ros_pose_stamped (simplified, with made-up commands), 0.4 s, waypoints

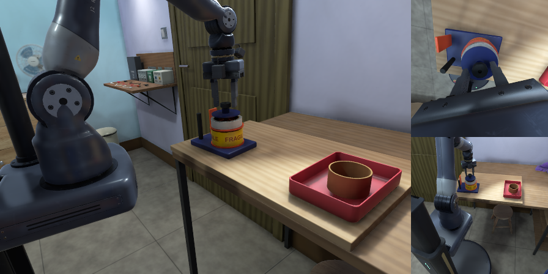R 477 59 966, 0 0 -100, 63 -78 0, 46. Base. Camera 118 -603 1134, 37 86 -34, 90 -42 -8
pose: {position: {x: 0.4773, y: 0.0589, z: 0.9656}, orientation: {x: 0.942, y: 0.335, z: 0.000, w: 0.001}}
gripper: {position: 0.0463}
base: {forward: 0.0000, left: 0.0000, turn_left: 0.000}

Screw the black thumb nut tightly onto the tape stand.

pose: {position: {x: 0.4769, y: 0.0589, z: 0.9971}, orientation: {x: 0.942, y: 0.335, z: 0.002, w: -0.002}}
gripper: {position: 0.0952}
base: {forward: 0.0000, left: 0.0001, turn_left: 0.000}
